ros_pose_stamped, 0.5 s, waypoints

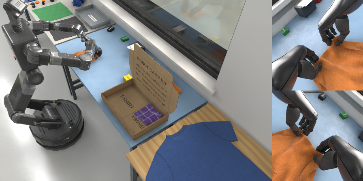R 524 -13 29, -19 13 -97, 89 44 -12, 2, tips 17 45 121, 20 63 125, 4 61 125, -12 57 122, -28 58 109. L 523 88 30, -19 -13 -97, -90 43 12, 1, tips 17 -46 120, 20 -63 126, 4 -60 125, -13 -57 122, -27 -58 109. Base. Camera -137 -1611 1385, 39 55 -74, 82 -57 1
right_pose: {position: {x: 0.5238, y: -0.0134, z: 0.0291}, orientation: {x: -0.529, y: -0.841, z: -0.004, w: 0.117}}
right_gripper: {position: 0.0024}
right_thumb: {thumb_x: 0.0172, thumb_y: 0.0447, thumb_z: 0.1210}
right_index: {index_x: 0.0202, index_y: 0.0627, index_z: 0.1255}
right_middle: {middle_x: 0.0041, middle_y: 0.0614, middle_z: 0.1249}
right_ring: {ring_x: -0.0123, ring_y: 0.0574, ring_z: 0.1222}
right_little: {little_x: -0.0279, little_y: 0.0583, little_z: 0.1094}
left_pose: {position: {x: 0.5231, y: 0.0877, z: 0.0304}, orientation: {x: 0.534, y: -0.837, z: 0.003, w: 0.116}}
left_gripper: {position: 0.0006}
left_thumb: {thumb_x: 0.0173, thumb_y: -0.0460, thumb_z: 0.1205}
left_index: {index_x: 0.0203, index_y: -0.0629, index_z: 0.1257}
left_middle: {middle_x: 0.0038, middle_y: -0.0604, middle_z: 0.1247}
left_ring: {ring_x: -0.0128, ring_y: -0.0568, ring_z: 0.1220}
left_little: {little_x: -0.0274, little_y: -0.0584, little_z: 0.1093}
base: {forward: 0.0000, left: 0.0000, turn_left: 0.000}

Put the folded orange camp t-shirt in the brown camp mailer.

right_pose: {position: {x: 0.5228, y: -0.0139, z: 0.0356}, orientation: {x: -0.529, y: -0.840, z: -0.004, w: 0.117}}
right_gripper: {position: 0.0000}
right_thumb: {thumb_x: 0.0179, thumb_y: 0.0596, thumb_z: 0.1149}
right_index: {index_x: 0.0199, index_y: 0.0459, index_z: 0.1205}
right_middle: {middle_x: 0.0041, middle_y: 0.0540, middle_z: 0.1229}
right_ring: {ring_x: -0.0124, ring_y: 0.0547, ring_z: 0.1216}
right_little: {little_x: -0.0275, little_y: 0.0569, little_z: 0.1094}
left_pose: {position: {x: 0.5221, y: 0.0884, z: 0.0364}, orientation: {x: 0.535, y: -0.837, z: 0.002, w: 0.116}}
left_gripper: {position: 0.0000}
left_thumb: {thumb_x: 0.0175, thumb_y: -0.0578, thumb_z: 0.1157}
left_index: {index_x: 0.0206, index_y: -0.0478, index_z: 0.1208}
left_middle: {middle_x: 0.0040, middle_y: -0.0543, middle_z: 0.1228}
left_ring: {ring_x: -0.0128, ring_y: -0.0553, ring_z: 0.1220}
left_little: {little_x: -0.0274, little_y: -0.0575, little_z: 0.1093}
base: {forward: 0.0000, left: 0.0001, turn_left: 0.000}
